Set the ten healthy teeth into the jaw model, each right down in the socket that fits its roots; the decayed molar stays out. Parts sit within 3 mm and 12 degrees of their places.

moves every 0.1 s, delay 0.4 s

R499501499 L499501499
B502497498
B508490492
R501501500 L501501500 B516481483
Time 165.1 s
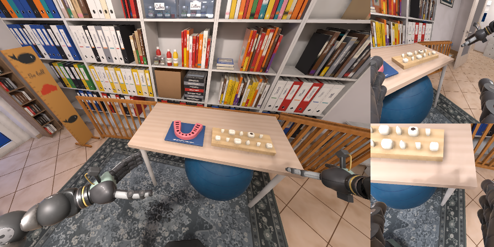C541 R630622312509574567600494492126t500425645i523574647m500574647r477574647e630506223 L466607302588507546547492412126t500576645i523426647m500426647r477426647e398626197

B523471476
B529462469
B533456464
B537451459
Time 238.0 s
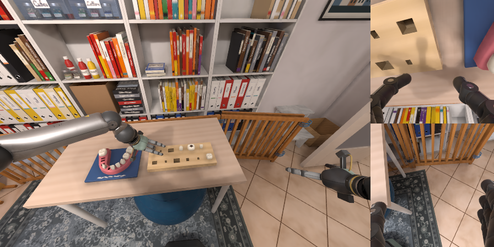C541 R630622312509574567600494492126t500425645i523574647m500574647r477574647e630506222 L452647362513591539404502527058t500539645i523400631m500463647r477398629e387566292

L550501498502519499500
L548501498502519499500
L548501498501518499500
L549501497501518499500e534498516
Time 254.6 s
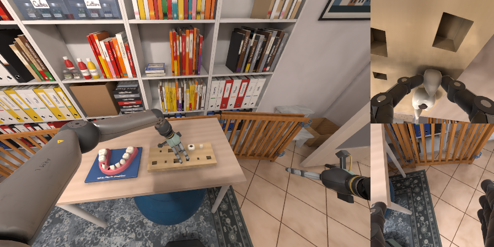C541 R630622312509574567600494492126t500425645i523574647m500574647r477574647e630506222 L495663375537592512470500595022t500520646i523400632m500481647r477398629e425572311

L499489499r500506505
L498477499500499500500i500503502r500507505
L496465498500498500500i500504503
L487461496500493500500i500505503
L477463493500487500500r500503502e469478492
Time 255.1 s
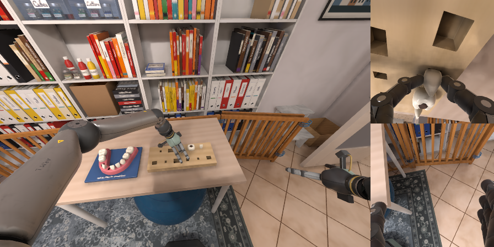C541 R630622312509574567600494492126t500425645i523574647m500574647r477574647e630506222 L495662375537592512470500595020t500520645i523404635m500482646r477404635e424571311

L471475491500483500500
L470486490500482500500i500503502r500502501
L469495490500482500500
L468499491499481500500
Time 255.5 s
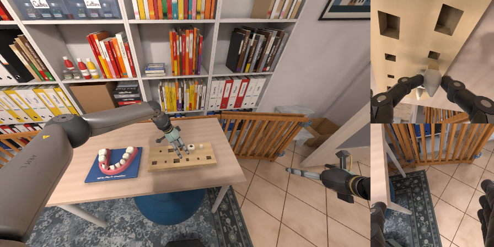C541 R629622312509574567600495492126t500425645i523574647m500574647r477574647e630506222 L491648374536592515462500593020t500520645i523409638m500482646r477410639e414563309

L468500490499481500500
L469500490500482500500
L468500490500481500500
L468500490500482500500
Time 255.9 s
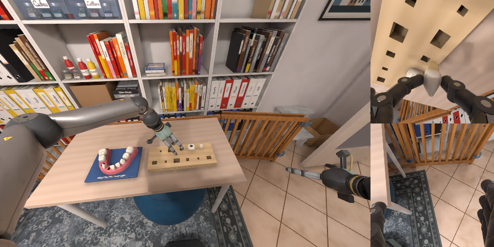C541 R630622312509574567600494492126t500425645i523574647m500574647r477574647e630506222 L479642370531592524438500579020t500520645i523412640m500482646r477413640e401562303

L468501490500482500500e483497487
L468501491500481500500e484497487
L469501491500481501500e485498488
L468501490499482501500e485496488
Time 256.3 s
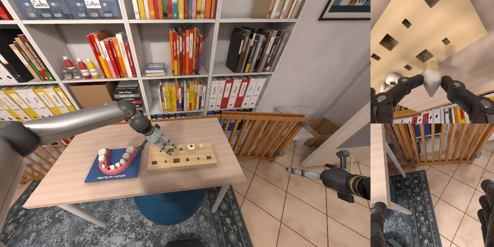C541 R630622312509574567600495492126t500425645i523574647m500574647r477574647e630506222 L465641367523592532419500558020t500520645i523413641m500482646r477413640e391563296

L468500490500482500500
L468500491500481500500
L468501491500481500500
L469500491500481501500
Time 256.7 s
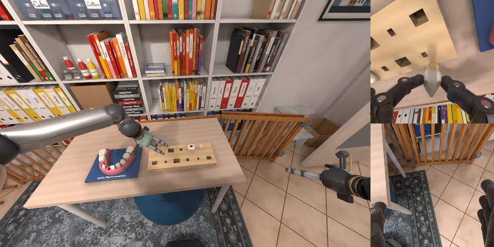C541 R630622312509574567600494492126t500425645i523574647m500574647r477574647e630506222 L451642363513592537406500533020t500520645i523413641m500482646r477413640e384562290

L469500490500481501500
L469500491500481500500
L468501491499481500500
L468501491500481500500
